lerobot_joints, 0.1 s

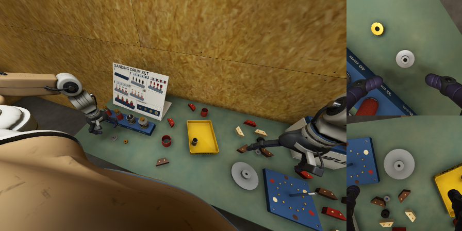R joints 107 28 -99 111 -84 13 83, 356 -201 262, 0 0 -100, 0 100 0, 126, tips 0 -74 146, 0 74 147. L joints 73 92 -102 110 -61 -10 77, 211 527 94, 1 0 -100, -87 49 0, 58, tips 0 37 137, 0 -38 138. Torso joints 645. Base. Head 28 51. Camera 81 38 658, 55 29 -78, 47 -88 0
{"right_j1.pos": 106.6, "right_j2.pos": 28.1, "right_j3.pos": -98.6, "right_j4.pos": 111.5, "right_j5.pos": -83.9, "right_j6.pos": 13.1, "right_j7.pos": 83.0, "right_grip.pos": 100, "right_thumb_x.pos": 0.0, "right_thumb_y.pos": -74.4, "right_thumb_z.pos": 146.1, "right_index_x.pos": 0.0, "right_index_y.pos": 73.7, "right_index_z.pos": 146.7, "left_j1.pos": 72.8, "left_j2.pos": 91.5, "left_j3.pos": -102.2, "left_j4.pos": 110.1, "left_j5.pos": -61.4, "left_j6.pos": -9.7, "left_j7.pos": 76.8, "left_grip.pos": 46, "left_thumb_x.pos": 0.0, "left_thumb_y.pos": 37.1, "left_thumb_z.pos": 136.9, "left_index_x.pos": 0.0, "left_index_y.pos": -37.6, "left_index_z.pos": 137.8, "t1.pos": 645.3, "forward.pos": 0.0, "left.pos": 0.0, "turn_left.pos": 0.0, "pan.pos": 27.9, "tilt.pos": 51.5}

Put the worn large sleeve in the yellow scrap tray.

{"right_j1.pos": 106.5, "right_j2.pos": 28.0, "right_j3.pos": -98.7, "right_j4.pos": 111.3, "right_j5.pos": -83.8, "right_j6.pos": 13.1, "right_j7.pos": 82.9, "right_grip.pos": 100, "right_thumb_x.pos": 0.0, "right_thumb_y.pos": -74.4, "right_thumb_z.pos": 146.1, "right_index_x.pos": 0.0, "right_index_y.pos": 73.6, "right_index_z.pos": 146.8, "left_j1.pos": 77.4, "left_j2.pos": 90.3, "left_j3.pos": -95.8, "left_j4.pos": 111.6, "left_j5.pos": -72.6, "left_j6.pos": -6.9, "left_j7.pos": 81.0, "left_grip.pos": 47, "left_thumb_x.pos": 0.0, "left_thumb_y.pos": 37.4, "left_thumb_z.pos": 136.9, "left_index_x.pos": 0.0, "left_index_y.pos": -37.1, "left_index_z.pos": 137.4, "t1.pos": 645.3, "forward.pos": 0.0, "left.pos": 0.0, "turn_left.pos": 0.0, "pan.pos": 27.9, "tilt.pos": 51.5}
